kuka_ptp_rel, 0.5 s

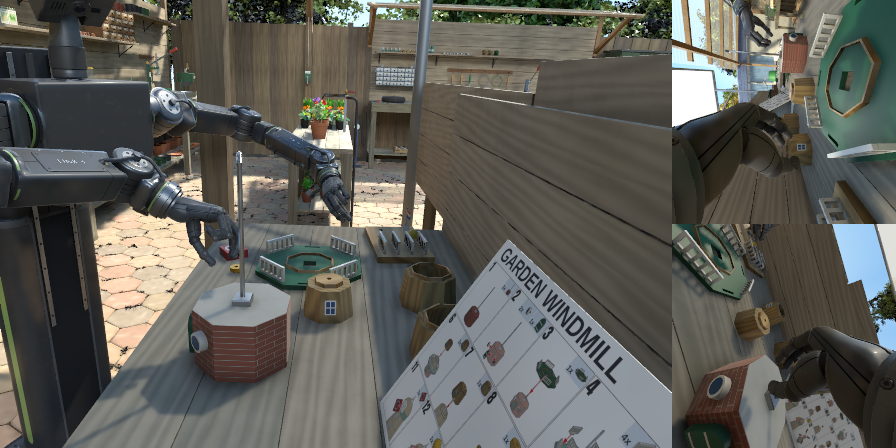R joints 90 51 -104 138 22 -62 51, 460 -84 156, 48 -12 -87, 61 75 24, 24, tips 12 21 104, 20 57 105, 5 58 105, -8 34 55, -18 32 50. L joints 29 82 -47 96 -25 35 45, 521 358 115, 72 -15 -68, -5 96 -26, 24, tips 13 -21 104, 20 -57 105, 5 -57 105, -8 -34 55, -18 -33 50. Torso joints 636. Base. Camera 914 -704 462, -35 89 -31, 93 38 4

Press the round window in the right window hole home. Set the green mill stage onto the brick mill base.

R: PTP_REL {A1 -2.19, A2 -22.67, A3 0.64, A4 -11.85, A5 6.86, A6 -3.48, A7 0.04}
R: GRIP(24.0)
R: SET_thumb({thumb_x 0.2, thumb_y -1.6, thumb_z -0.3})
R: SET_index({index_x -0.2, index_y 1.9, index_z -0.2})
R: SET_middle({middle_x 0.0, middle_y -0.6, middle_z -0.2})
R: SET_ring({ring_x 0.0, ring_y 0.1, ring_z 1.0})
R: SET_little({little_x -0.2, little_y 0.2, little_z 0.8})
L: PTP_REL {A1 10.29, A2 -7.74, A3 -2.64, A4 -12.01, A5 -17.46, A6 24.99, A7 -4.31}
L: GRIP(24.0)
L: SET_thumb({thumb_x 0.3, thumb_y 0.4, thumb_z -0.4})
L: SET_index({index_x 0.0, index_y -0.7, index_z -0.4})
L: SET_middle({middle_x 0.0, middle_y -0.3, middle_z -0.4})
L: SET_ring({ring_x 0.0, ring_y 1.0, ring_z -0.1})
L: SET_little({little_x 0.8, little_y 0.0, little_z 0.0})
SET_torso({t1 0.9})
